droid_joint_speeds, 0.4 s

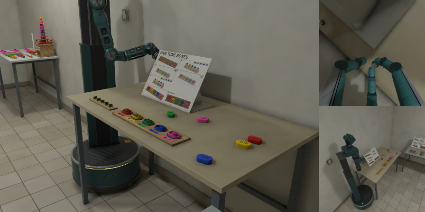R joints -77 6 100 -48 -68 -128, 290 378 59, 33 11 -94, -83 -43 -35, 22, tips 0 -24 153, 15 8 155, -15 8 155. Torso joints 696. Base. Camera 1983 -277 495, -89 32 -32, 34 94 0

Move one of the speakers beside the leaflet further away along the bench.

[-0.19, -0.29, 0.24, -0.15, -0.29, 0.23, 0.87, 0.000, 0.000, 0.000, 0.000, 0.000, 0.000, 0.000, 0.000, 0.000, 0.000, 0.000, 0.000, 0.000]
